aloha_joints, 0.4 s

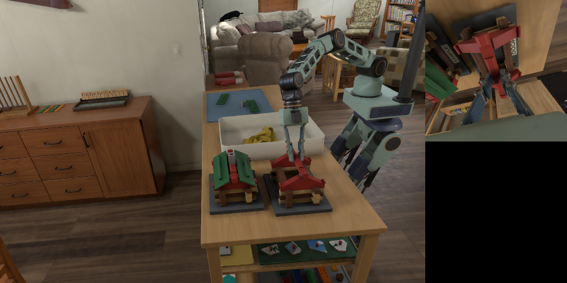R joints -24 58 28 55 -7 56 -49, 552 502 175, 0 39 -92, -100 0 0, 23. Torso joints 389. Base. Camera 848 1384 764, 2 -87 -49, -100 3 -9
[-0.424, 1.004, 0.496, 0.968, -0.122, 0.979, -0.856, 0.16, 0.389, 0.000, 0.000, 0.000]

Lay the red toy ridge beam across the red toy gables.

[-0.423, 1.010, 0.494, 0.975, -0.123, 0.966, -0.856, 0.00, 0.389, 0.000, 0.000, 0.000]
